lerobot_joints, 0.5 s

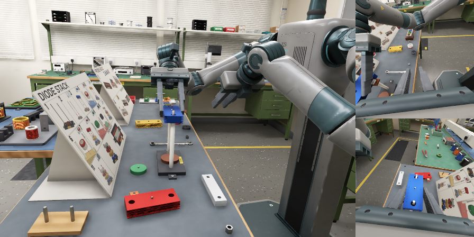R joints 59 10 -49 90 -106 73 -22, 658 148 181, 9 76 -64, 99 -12 0, 53. L joints 40 47 -32 131 -88 75 -20, 476 104 189, 7 -76 -64, -100 -9 -1, 29. Torso joints 683. Camera 820 830 365, -25 -93 -29, -97 24 5
{"right_j1.pos": 59.4, "right_j2.pos": 10.4, "right_j3.pos": -48.9, "right_j4.pos": 89.6, "right_j5.pos": -105.9, "right_j6.pos": 72.9, "right_j7.pos": -22.3, "right_grip.pos": 42, "left_j1.pos": 40.5, "left_j2.pos": 46.8, "left_j3.pos": -31.6, "left_j4.pos": 130.5, "left_j5.pos": -88.3, "left_j6.pos": 75.3, "left_j7.pos": -19.8, "left_grip.pos": 22, "t1.pos": 682.9}

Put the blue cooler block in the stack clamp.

{"right_j1.pos": 56.2, "right_j2.pos": 10.7, "right_j3.pos": -50.1, "right_j4.pos": 88.3, "right_j5.pos": -107.0, "right_j6.pos": 70.0, "right_j7.pos": -25.4, "right_grip.pos": 34, "left_j1.pos": 40.4, "left_j2.pos": 46.8, "left_j3.pos": -31.6, "left_j4.pos": 130.5, "left_j5.pos": -88.3, "left_j6.pos": 75.2, "left_j7.pos": -19.7, "left_grip.pos": 22, "t1.pos": 682.9}
